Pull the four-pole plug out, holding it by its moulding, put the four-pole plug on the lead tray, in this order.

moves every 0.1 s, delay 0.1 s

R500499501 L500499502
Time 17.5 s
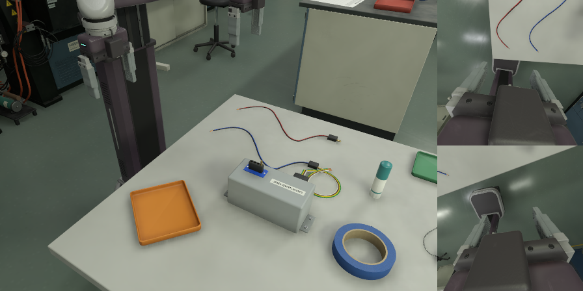C537 R437597425500600499437500422094e432472442 L516586479500600500437500422094e500473517

R506498500500502499500
R516498497500506498496 L500499501
R528497493500511497500
R539495489500516496497
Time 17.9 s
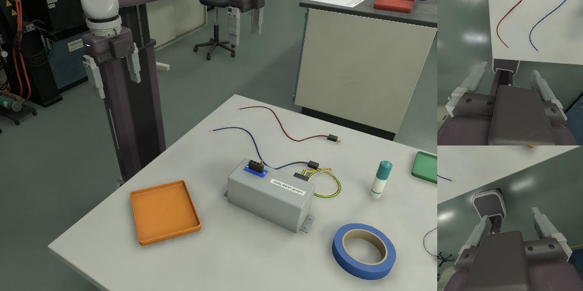C537 R443597424503600499431501428090e436472442 L516586479500600500437500422094e500473517

R546494486499518495500
R548494486499518494500
R548494486500519493500
R548494486500519493495
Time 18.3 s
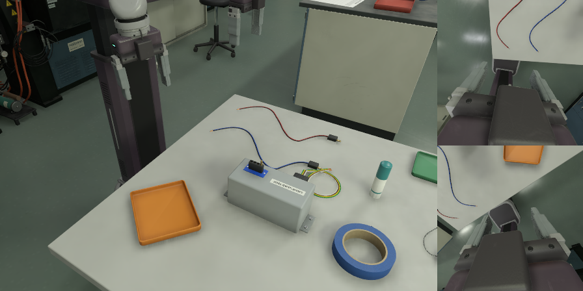C537 R463595418510600497414507449087e445473444 L516586479500600500437500422094e500473517

R548493485499519494500
R547493486499518494497
R548494485500519493500
R548494485500519493500
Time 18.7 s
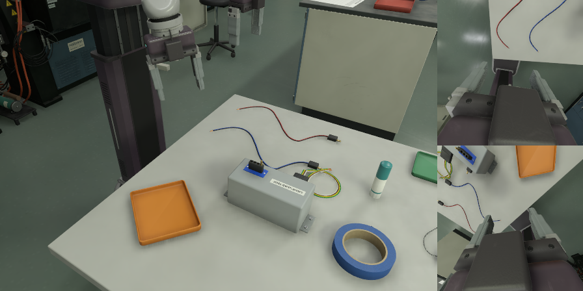C537 R481593412516599494405513471079e451475445 L516586479500600500437500422094e500473517

R548493485499519494500
R548493486499518494495
R547494485499518493500
R547494485499519493497
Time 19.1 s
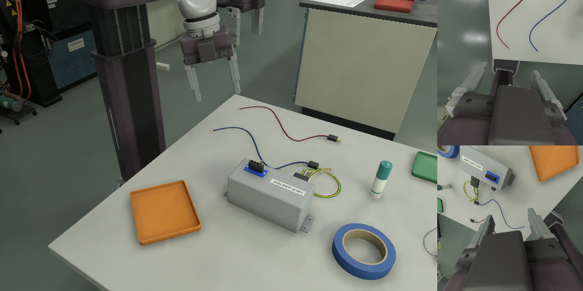C537 R504590405522597488403523501074e461482446 L516586479500600500437500422094e500473517

R547494485499519494500
R548494485499519494500
R547493485499519494500
R547493485499519493496
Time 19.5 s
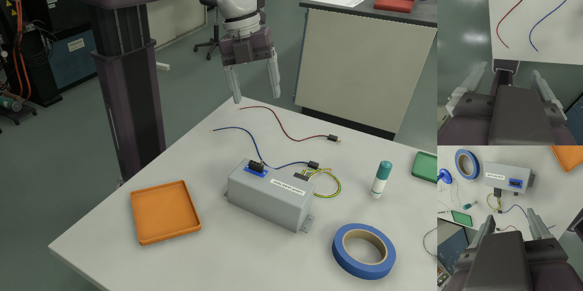C537 R524588398526595482409530528071e470490447 L516586479500600500437500422094e500473517

R543494486499517494500
R536495488499514495500
R527496490498511496500
R520496493498509496500
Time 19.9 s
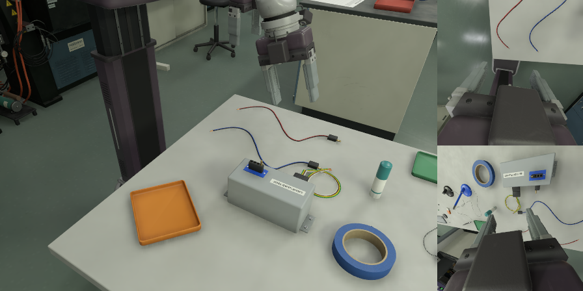C537 R540587393527593476419536546067e476502448 L516586479500600500437500422094e500473517

R512497496499505497500
R505498499
hold
hold
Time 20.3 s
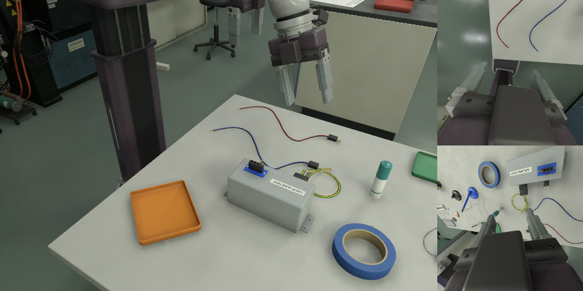C537 R543586392528592474422538550067e478505448 L516586479500600500437500422094e500473517

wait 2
R499499502
R499498502
R499498502
R499498502
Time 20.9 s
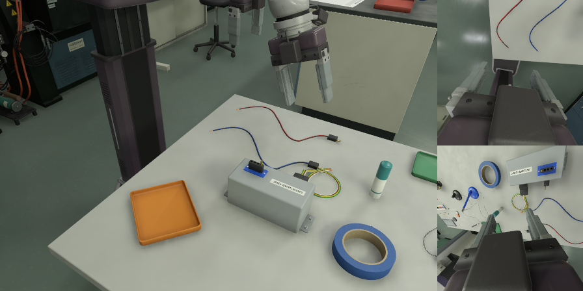C537 R543586392529592474422538550067e477504448 L516586479500600500437500422094e500473517

hold
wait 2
R499503502500501500500e501506500 L500503501e501505499
R499509502e501512500 L499509501e501511499
R499515501e501519500 L499515502e501517500
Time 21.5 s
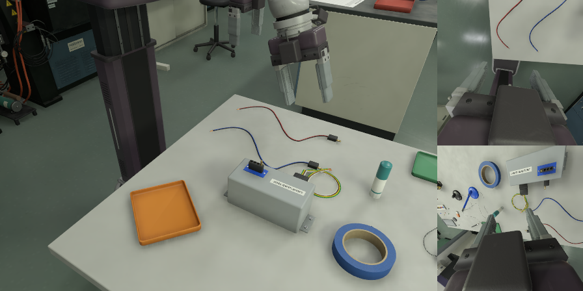C537 R543587392528592474422538550067e478506448 L516588479500600500437500422094e500475517

R499520501e501523499 L500521502e501521499
R499524501e501525499 L500524501e502524497
R499520501e501522499 L499521501e501521498
R499516501e500520500 L499517501e501518499
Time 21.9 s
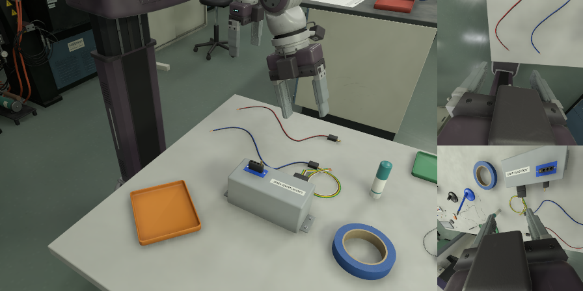C537 R543597392528592474422538550067e478515448 L516597479500600500437500422094e500484516

R499517502e500522500 L500518501e501520499
R499520502e501524500 L499521502e501523500
R500519501e501523500 L500519501e501521500
R500516501e501520500 L500517501e501518499
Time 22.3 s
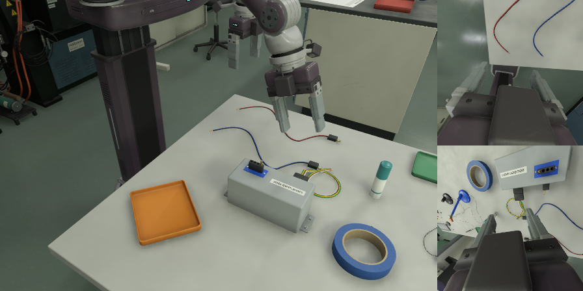C537 R543605392528592474422538550067e478524448 L516605479500600500437500422094e500493517

R499515502e500519500 L500515501e501517500
R499518502e500521500 L499518502e500520500
R499519501e501523499 L499520502e501521500
R500517501e500522499 L500518501e500520500
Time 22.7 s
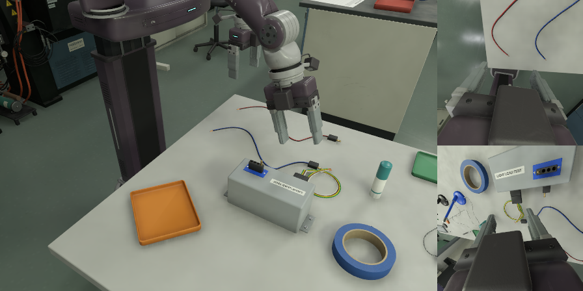C537 R543612392528592474422538550067e478529448 L516612479500600500437500422094e500498517

R500517501e500521500 L500517500e501519500
R499518502e500521500 L499517501e501519499
R499519501e500522500 L499519501e501521499
R499517501e500521500 L500518501e501520500
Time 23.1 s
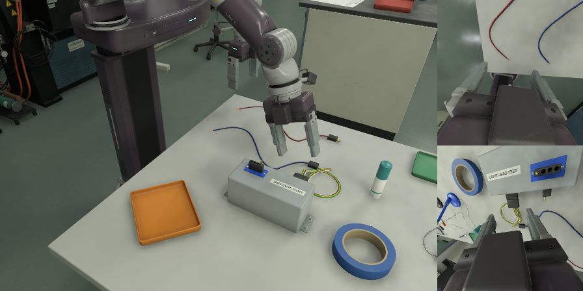C537 R543621392528592474422538550067e478540448 L516621479500600500437500422094e500509517

R499512501e500518500 L500513501e500517502
R499506502 L499507502e500511503
R500500501
hold
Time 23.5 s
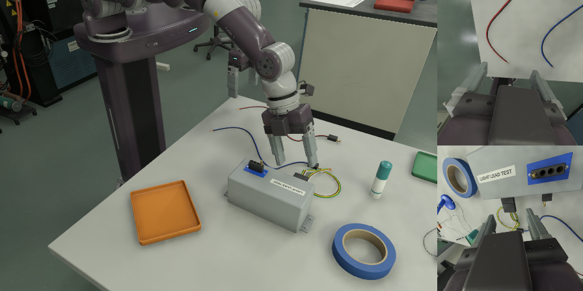C537 R543626392528592474422538550067e477544448 L516626479500600500437500422094e500513518

hold
hold
R499500501500500500495
R500503501
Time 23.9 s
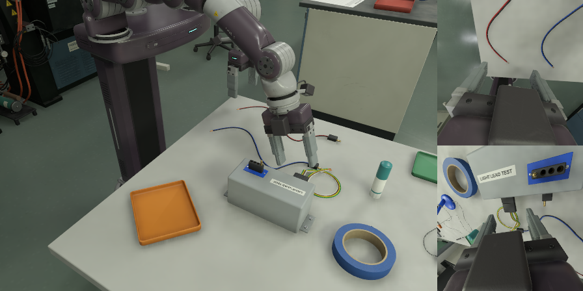C537 R543626392528592474422538550067e477545448 L516626479500600500437500422094e500513517

R502507500500499500492
R504512499
R505516498500500501495
R506516498
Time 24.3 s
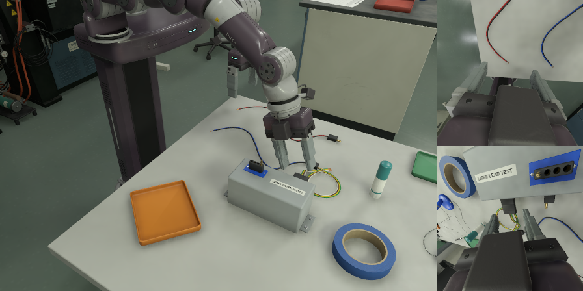C537 R544630391528592474422538550049e479552447 L516626479500600500437500422094e500513517

R505513498
R503509499
R501506499
hold
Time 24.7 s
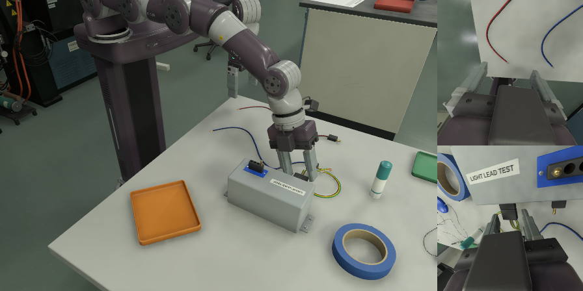C537 R546635390527593474422537550049e479561447 L516626479500600500437500422094e500513517

hold
hold
R499499502500500500468
hold
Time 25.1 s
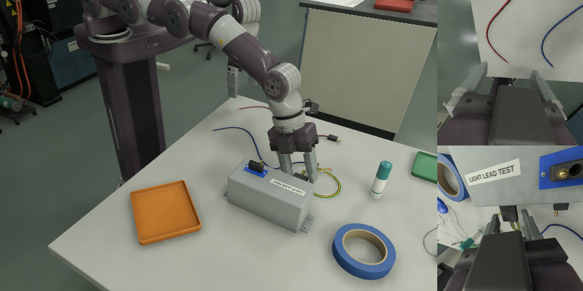C537 R547636390527593474422537550049e479561447 L516626479500600500437500422094e500513517

hold
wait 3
R500499503
R501499505
R502499506
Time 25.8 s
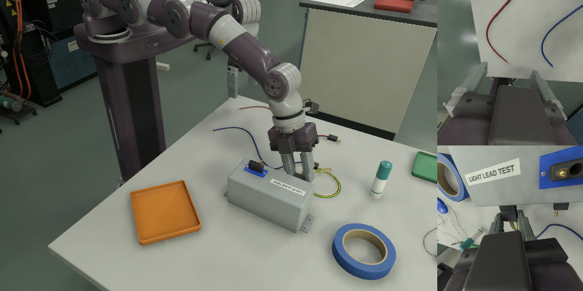C537 R547636390527593474422537550033e479561447 L516626478500600500437500422094e500513517

R503499507
R503499508
R503499509
R504499509
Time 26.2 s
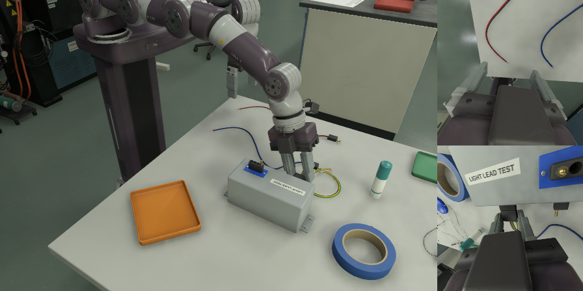C537 R547636390527592473422537550033e480561447 L516626478500600500437500422094e500513517

R505499511
R505499511501499499500
R506499512
hold
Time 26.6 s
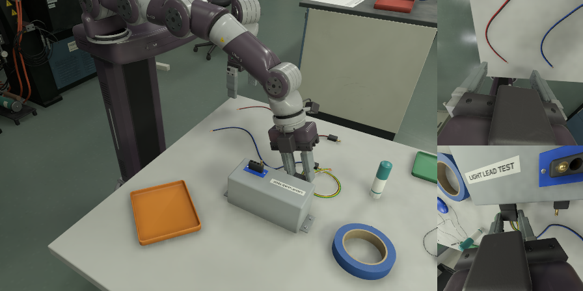C537 R547636390527592472422538549033e480560448 L516626478500600500437500422094e500513517

R505499511
hold
hold
hold
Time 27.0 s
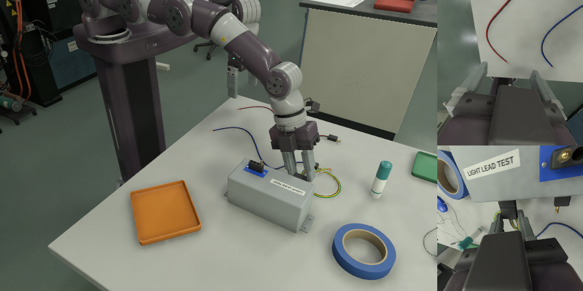C537 R547636391527592473421538549033e480560448 L516626478500600500437500422094e500513518

R502499509502499500500
R502499510
R504499509502500499500
R505498508501501498500
R503499509502500499500
R502499510502498501500
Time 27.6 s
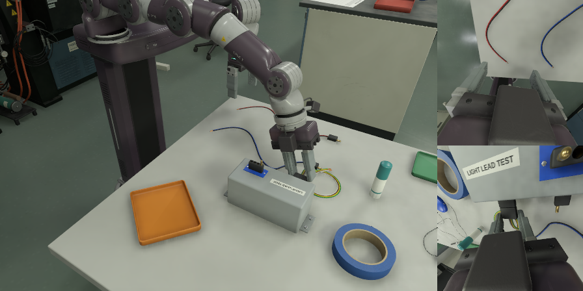C537 R548636391527592472422538550033e480560448 L516626478500600500437500422094e500513518

R503499509501499500500
R505498507501501498500
R503499508502500499500
R501499509502498500500
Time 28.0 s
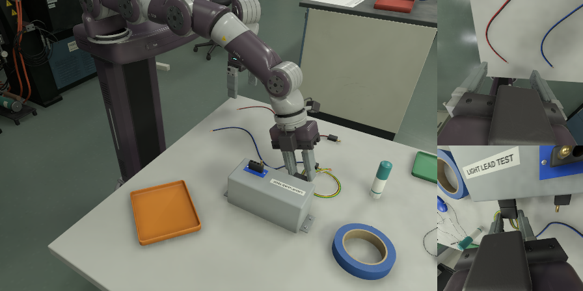C537 R548636391527592473422538550033e481560448 L516626478500600500437500422094e500513518

R503499509501499499500
R505498507501501498500
R503499508502500499500
R501499509502498501500
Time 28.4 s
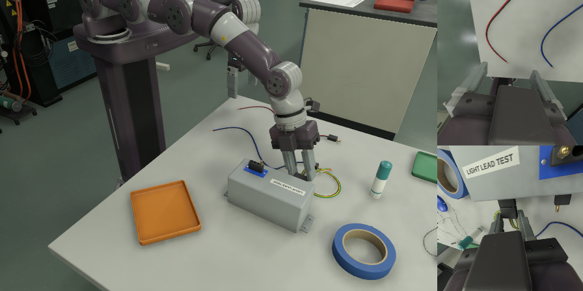C537 R548636391527592473422538550033e480560448 L516626478500600500437500422094e500513518

R503499508501499500500
R505498507501501498500
R503499508502500499500
R501499510502498501500
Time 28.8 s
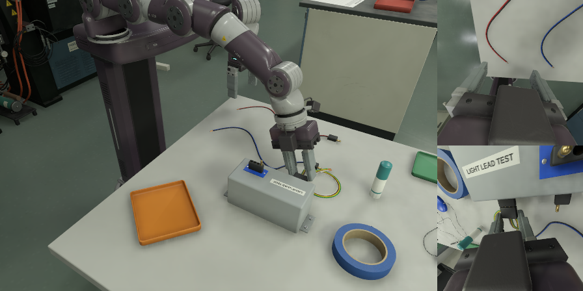C537 R548636392527592473422538550033e481560448 L516626478500600500437500422094e500513518

R503499508501499500500
R504498507501501498500
R503498508502500499500
R501499509502498501500
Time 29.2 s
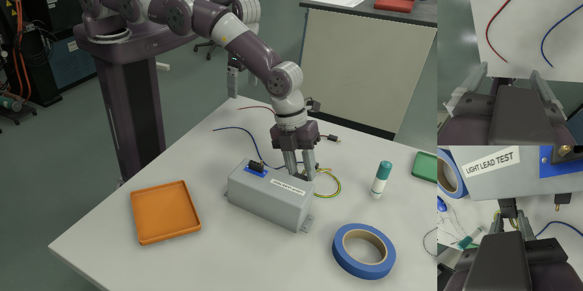C537 R548636392527592473422538550033e481560448 L516626478500600500437500422094e500513518

R503499508501499499500
R505498507501501498500
R504498507
R503498508501499500500
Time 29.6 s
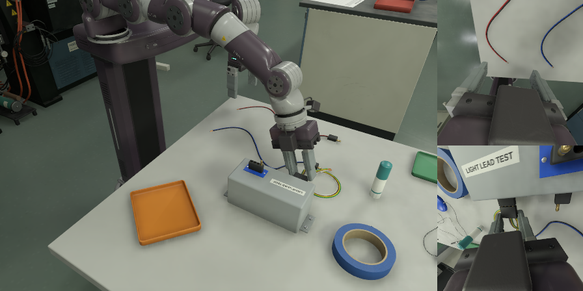C537 R548636392527592473422538550033e481560448 L516626478500600500437500422094e500513518

hold
hold
hold
R501499509502499500500
hold
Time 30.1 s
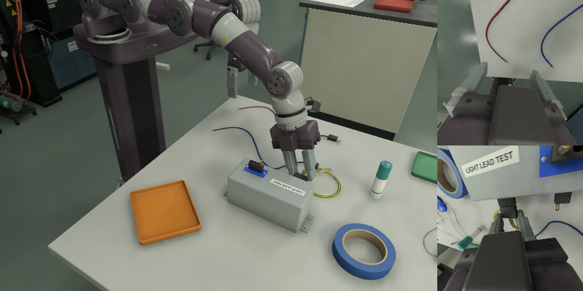C537 R548636392527592473422537550033e481560448 L516626478500600500437500422094e500513518

R503498508501499499500
R505498507501500498500
R503498508501500499500
R501499510501499501500
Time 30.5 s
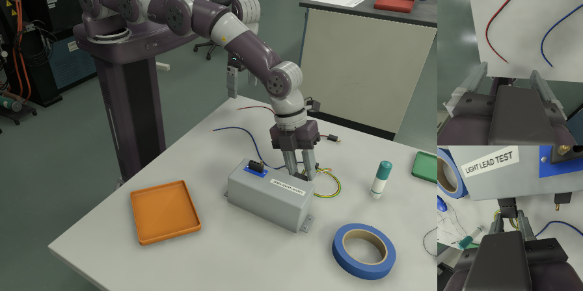C537 R548636392528592473422538550033e481560448 L516626478500600500437500422094e500513518

R503499509501499500500
R505497508501500498500
R503498509502500499500
R501499510502499501500
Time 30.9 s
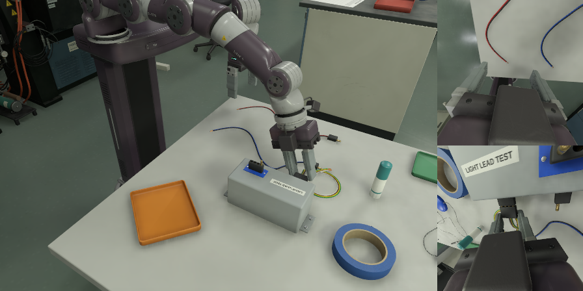C537 R548636392528592473422538550033e481559448 L516626478500600500437500422094e500513518

R503499509501499500500
R505498508501500498500
R503498509502500499500
R501499510502499501500
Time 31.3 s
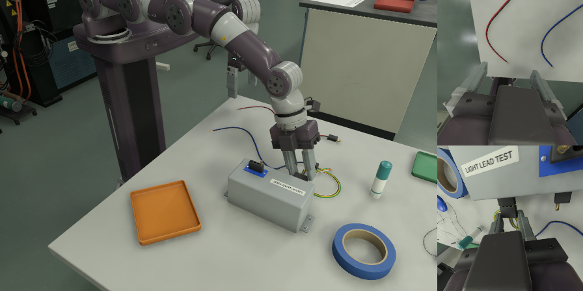C537 R548636392527592473422538550033e481559448 L516626478500600500437500422094e500513518

R503499509501499500500
R505498508501500498500
R503498509502499499500
R501499510502498501500
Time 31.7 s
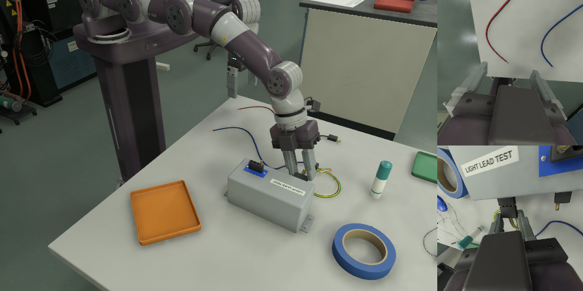C537 R548636392527592473422538550033e481560448 L516626478500600500437500422094e500513518

R503499509501499500500
R505498508501500498500
R503498509502500499500
R501499510502499501500
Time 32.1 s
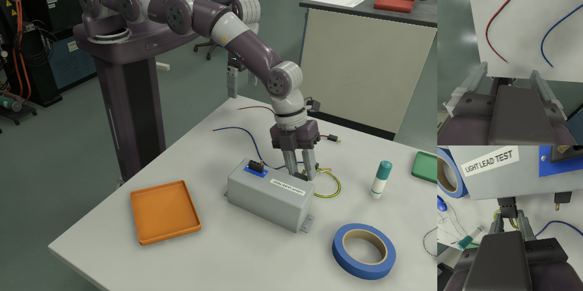C537 R548636392527592473422538550033e481559448 L516626478500600500437500422094e500513518

R503499509501499500500
R505498508501500498500
R503498510502500499500
R501499511502499501500
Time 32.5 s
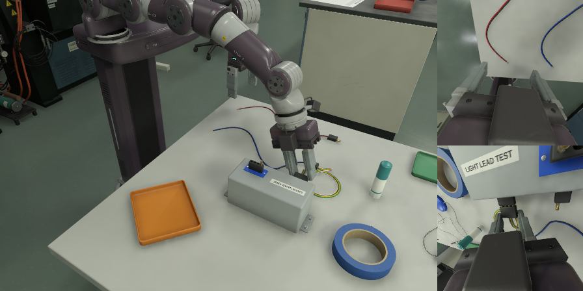C537 R548636392527592473422538550033e481559449 L516626478500600500437500422094e500513518

R503499510501499500500
R505498509501500498500
R503498510502499499500
R502499511502499501500
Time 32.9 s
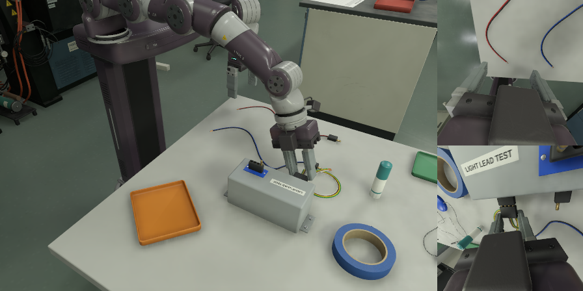C537 R548636392527592473422538549033e481559449 L516626478500600500437500422094e500513518

R503498510502499500500
R505497509502500498500
R504498510502500499500
R502499511502498500500
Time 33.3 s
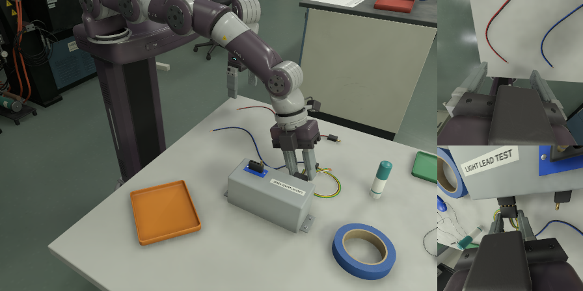C537 R548636392527592473422537550033e481560449 L516626478500600500437500422094e500513518

R503499510501499499500
R505498509501500498500
R504498510502500499500
R502499511502499501500
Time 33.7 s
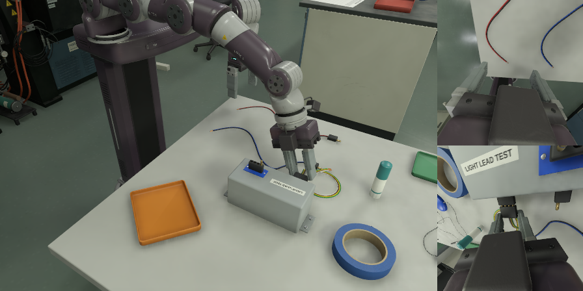C537 R548636392527592473422538550033e481559449 L516626478500600500437500422094e500513518

R503498510502499500500
R505497509502500498500
R504498510502499499500
R502499511502498500500
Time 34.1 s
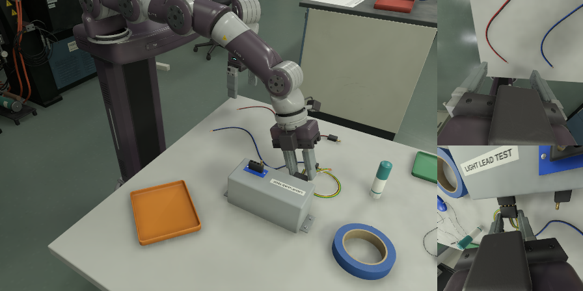C537 R548636392527592473422537550033e481559449 L516626478500600500437500422094e500513518

R504499510501499499500
R506498509501501498500
R505498510502500498500
R504498510502499499500
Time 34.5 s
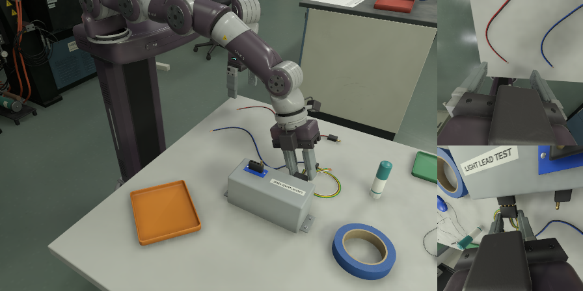C537 R548636392527592472422538550033e481559449 L516626478500600500437500422094e500513518

R503499510
R503499510502499500500
hold
hold
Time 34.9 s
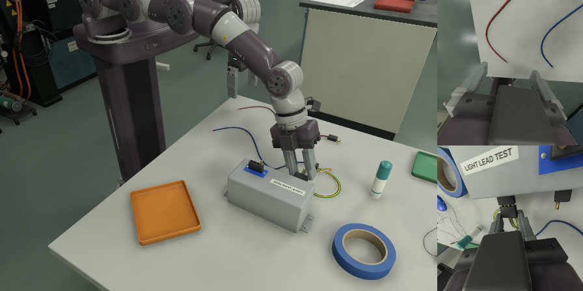C537 R548636392527592473422538550033e481559449 L516626478500600500437500422094e500513518

R502499511502499500500
hold
R504498511502499499500
R506498510501500498500
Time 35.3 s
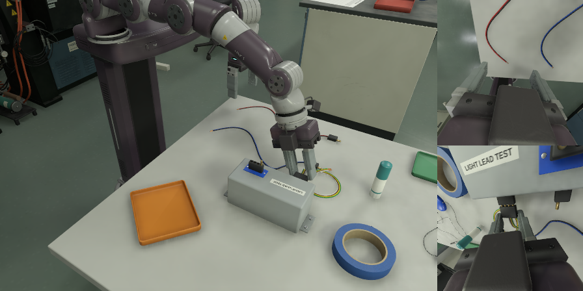C537 R548636392527592473422538549033e481559449 L516626478500600500437500422094e500513518

R504498511502499499500
R502499512502498501500
R504499510502499500500
R505498508501501498500
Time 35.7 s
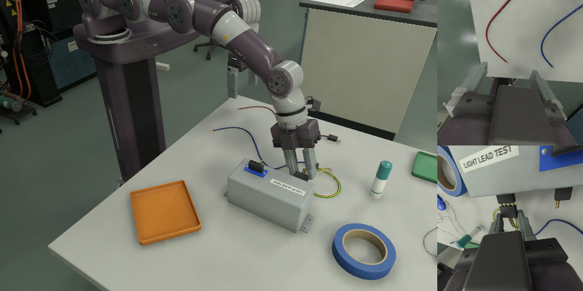C537 R549636394527592473421537549033e481559449 L516626479500600500437500422094e500513518

R501499506501500499500
R496500503501499501500
R497499499500500500500
R501497498499501498500
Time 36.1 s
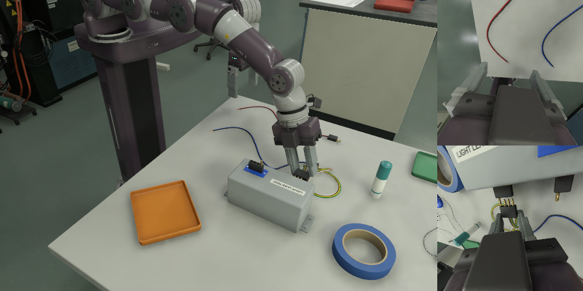C537 R549636395528593474422537550033e481559449 L516626479500600500437500422094e500513517

R501497500500501499500
R500499504500499501500 L501499503
R499500505500499501500
R500499504 L500499501
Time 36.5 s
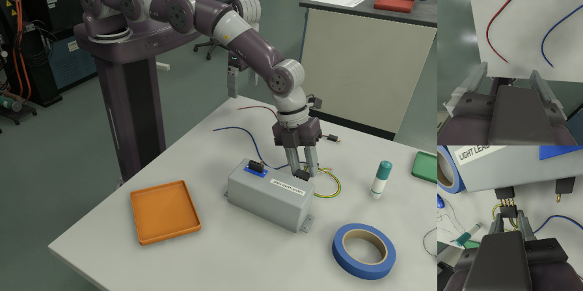C537 R550636395528593474422537549033e481559449 L516626479500600500437500422094e500513517

R500498503
R500499503
R500499503
R500499504
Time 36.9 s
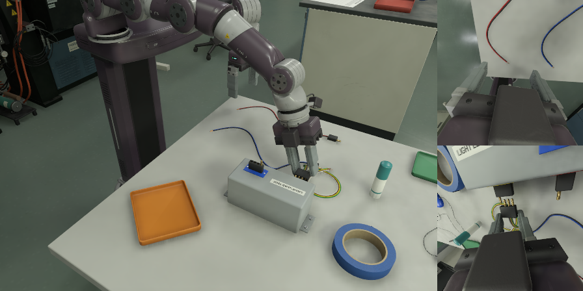C537 R550636396528593474422537550033e482559450 L516626479500600500437500422094e500513517

R500498503
hold
hold
R498491502
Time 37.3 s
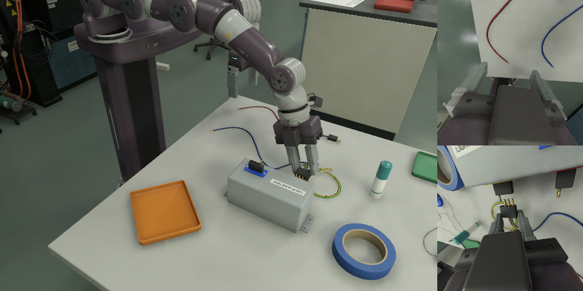C537 R551636396528593474422537550033e482559450 L516626479500600500437500422094e500513517

R496483503499500499500
R494473504
R493465505499500499500
R492455506499500498500
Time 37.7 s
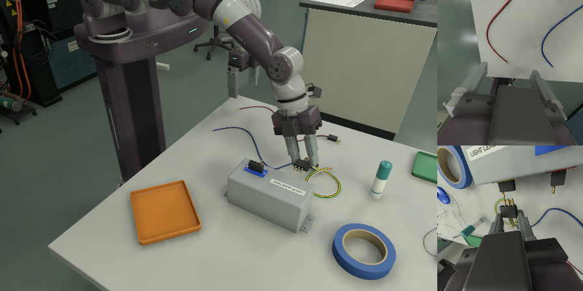C537 R549626397530592473422540549033e480545451 L516626479500600500437500422094e500513517

R491448507498500497500
R490444507498500498500
R491444507498500498500
R491444506498500498500
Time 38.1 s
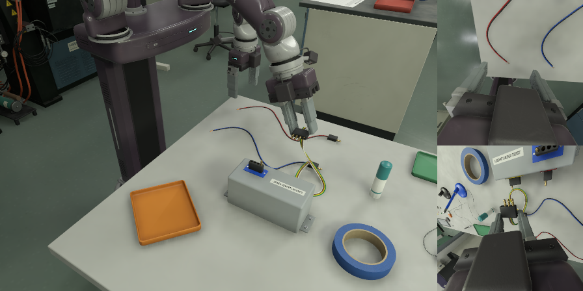C537 R545604400534589470424545548033e474525456 L516626479500600500437500422094e500513517

R491445506499500498500
R490445506499500498500
R490445506498499497500
R488445507
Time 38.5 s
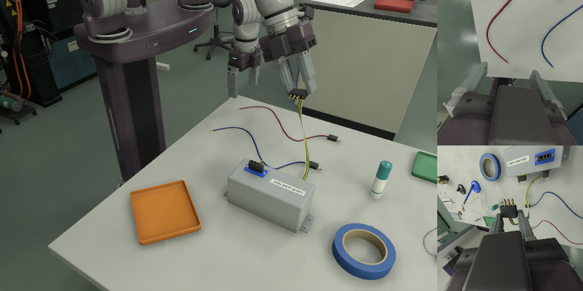C537 R541581402538587468426549546033e466511461 L516626479500600500437500422094e500513517

R485445507499499498500
R481448507499499499500
R476450507499499500500
R469454508500499500500
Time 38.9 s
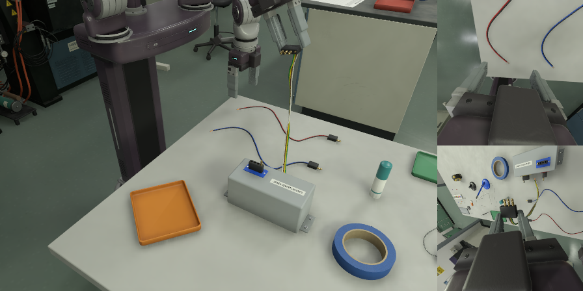C537 R535562404540585467426552544033e459502465 L516626479500600500437500422094e500513517

R463460508500498501500
R456469508501497503500
R450479507502496505500
R447489501502496505500
